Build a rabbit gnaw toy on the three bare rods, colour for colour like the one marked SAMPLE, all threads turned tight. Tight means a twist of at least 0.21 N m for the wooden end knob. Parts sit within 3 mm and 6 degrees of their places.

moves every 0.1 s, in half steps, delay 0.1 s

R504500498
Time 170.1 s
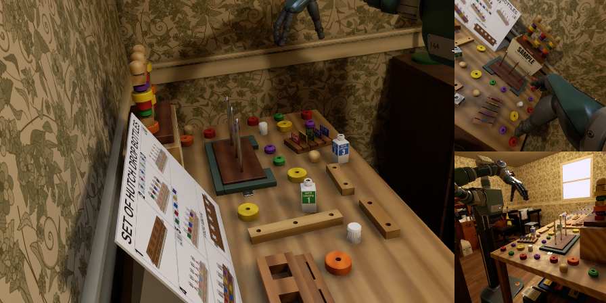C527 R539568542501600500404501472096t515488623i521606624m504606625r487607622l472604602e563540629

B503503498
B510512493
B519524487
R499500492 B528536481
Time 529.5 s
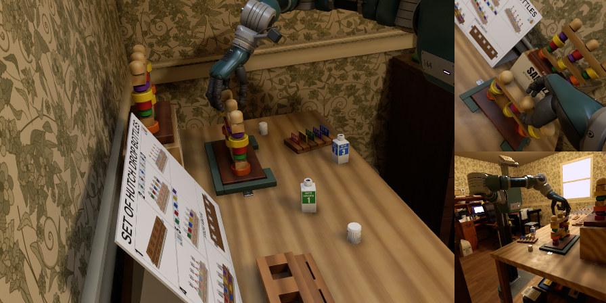C527 R489597509500600500412500452046t515516625i524577626m506577626r490540565l479539560e550544594

hold
hold
R504500498500504500500t500505500i499495500m500495500
R504502498500506500500t500510500i499489500m500489500
R505502496500508500500t500512500i500487500m500488500
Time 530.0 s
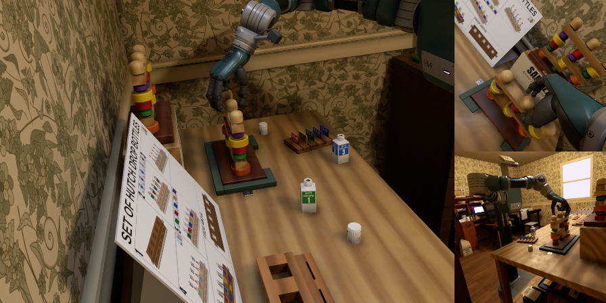C527 R489598509500600500412500453044t515517625i524576626m506576626r490540566l479539560e550544594

R504500498502508501500i500495500
R504498498502508501500t501509498i499495498m500496498r500500499l500500499
R504498498500508500500t502520493i498490496m500492495r500500497l500500498
R504498498500508500500t503530488i498484494m500486493l501500497
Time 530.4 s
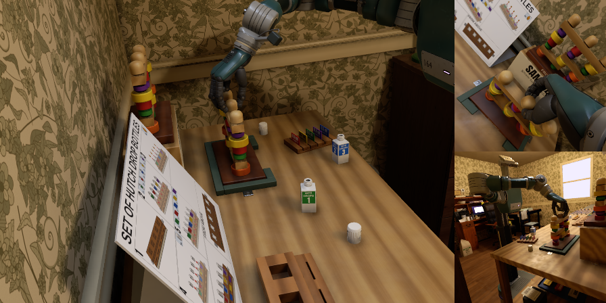C527 R490598509500600500409500458026t515526625i524568626m506567626r490540566l479539560e549544593

R501498498500510500500i498484495r500500497l501501497
R501496498500516500500t504530488i498483495m499485494r500500497
R501496498500524500500m499485494r500500497l501501498e494490488
R501496498500528500500r500500497l500500498
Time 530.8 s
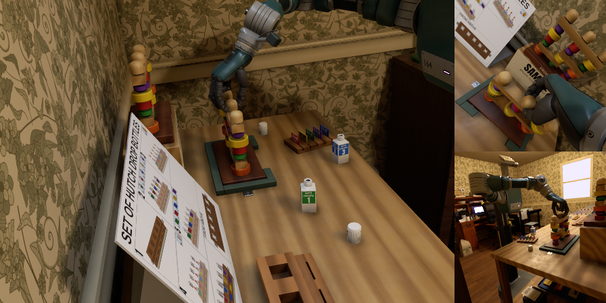C527 R490599509500600500406500465024t514528624i524566625m506566625r490540562l479540556e549544593

R501498498500528500500
R503498500500528500500t507529489i497485495r500501497l500500498
R503498500502528501500t508528490i497486496m500486495l500501498
R503498500502528501500
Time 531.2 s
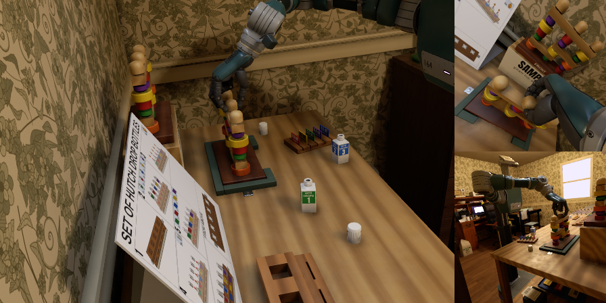C527 R490599508500600500401500483023t511528624i524565625m506566625r490540559l479540554e547542590

R503498500500528500500t511527491i497488496m499486495r500501499l500501498
R503498500500522500500t513526491
R503498500500516500500t513525492m499487495r499501499l500501499
R503498500500512500500t513524492i498489496r499501499
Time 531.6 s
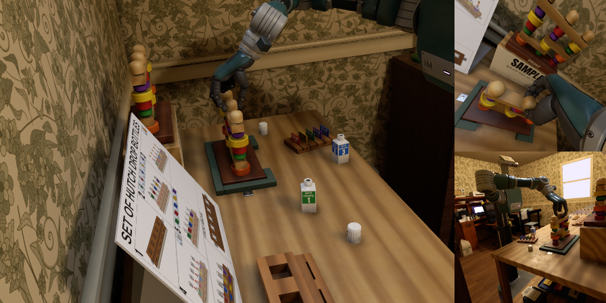C527 R490598508500600500400500501023t510528624i524565625m506567625r490542557l478541551e545542586

R503498500500510500500m500488495r500501499
R502498497501510498500e495492489
R502498497500498500500t513524492i497487496m500489496
hold
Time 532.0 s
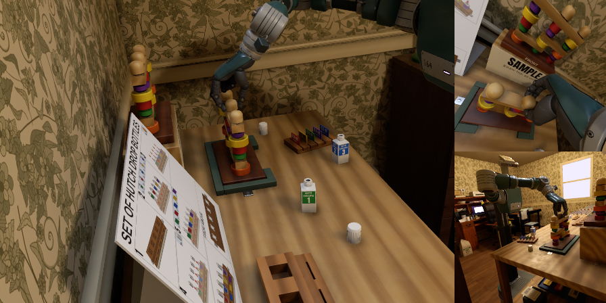C527 R490599509500600500400500508023t511528624i525566625m506565625r490543556l478542551e544541585

Rt513524492
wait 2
R502500497t510517495i498491497m500493497
Rt503505499i499497499m500498499
Rt500499500i500501500m500501500
R504496498t500499500i500501500m500501500
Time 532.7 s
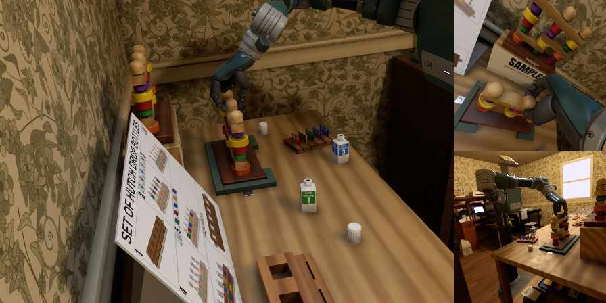C527 R490599509500600500400500505025t512526624i525566625m506566625r490543556l478542551e545541586

R506478499t500499500i500502500m500502500
R510456500t501498500i500502500m500502500
R529430501t501493500i500506500m500506500r500499502l500499501
R548418505t502489500i499511500m500511500r500499504l500499504
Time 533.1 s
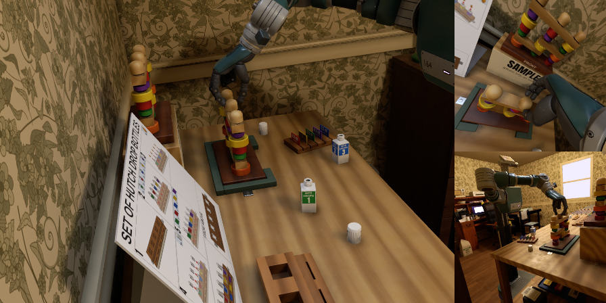C527 R490593509500600500400500505030t512524624i525569625m506569625r490543556l478542551e545540586

R551428507t502486500i499515500m500515500l500499503
R541450508t502485500i499516500m500516500r500499506l501499505
R523476502i500510500
Ri500505500m500505500r500499505l500500503
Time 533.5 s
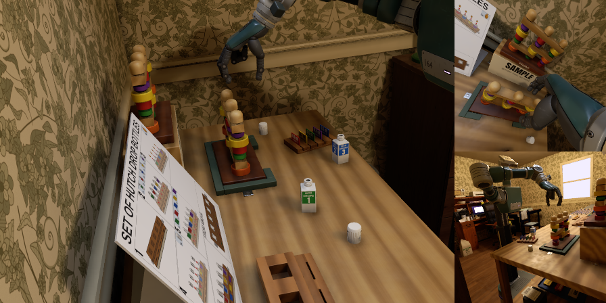C527 R499580510499600500400499505064t514508624i524587625m506587625r490541562l478540556e549534589

Rr500500502l500500502
Rr500500502
hold
Rl501500501
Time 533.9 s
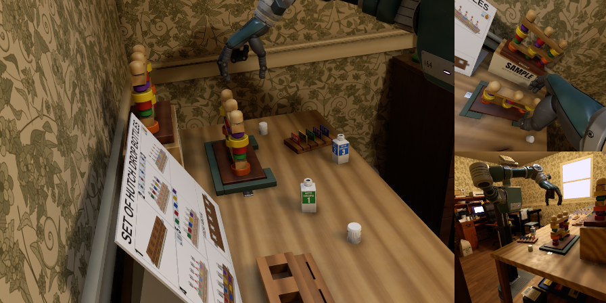C527 R499580510500600500400500505070t515504624i524589625m506589625r490540566l478540558e549534589

R503498500
Rl500499501
hold
hold
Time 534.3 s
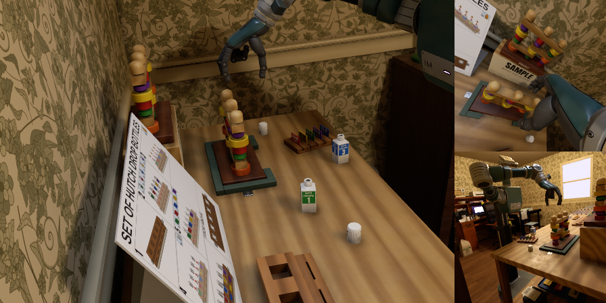C527 R499580510500600500400500505070t515504624i524589625m506589625r490540566l479539560e549534589

hold
hold
hold
hold
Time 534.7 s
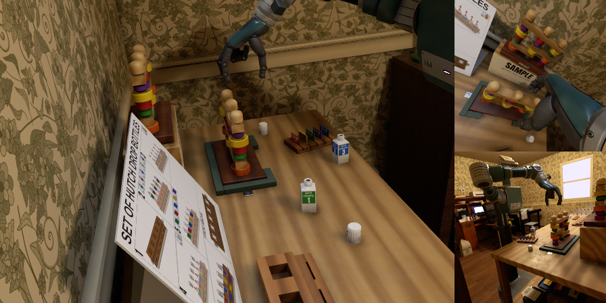C527 R499580510500600500400500505070t515504624i524589625m506589625r490540566l478539560e549534589

done
